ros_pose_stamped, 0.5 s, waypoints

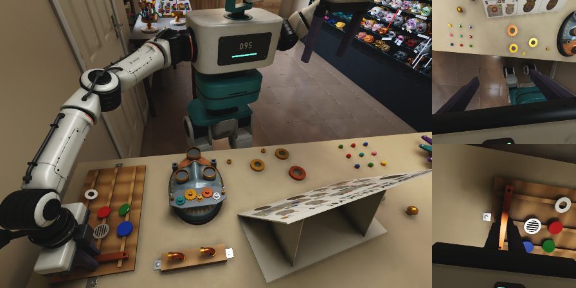R 532 -592 29, 0 0 -100, -97 23 0, 15. L 332 170 379, 0 0 -100, 0 -100 0, 128. Base. Camera 791 -383 610, -65 29 -70, 38 93 4
right_pose: {position: {x: 0.5318, y: -0.5924, z: 0.0286}, orientation: {x: -0.622, y: 0.783, z: 0.000, w: 0.001}}
right_gripper: {position: 0.0153}
left_pose: {position: {x: 0.3318, y: 0.1704, z: 0.3795}, orientation: {x: 1.000, y: 0.000, z: 0.000, w: 0.000}}
left_gripper: {position: 0.1280}
base: {forward: 0.0000, left: 0.0000, turn_left: 0.000}

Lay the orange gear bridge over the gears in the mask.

right_pose: {position: {x: 0.5212, y: -0.5186, z: 0.1166}, orientation: {x: -0.622, y: 0.783, z: -0.001, w: 0.001}}
right_gripper: {position: 0.0093}
base: {forward: -0.0001, left: -0.0001, turn_left: 0.000}
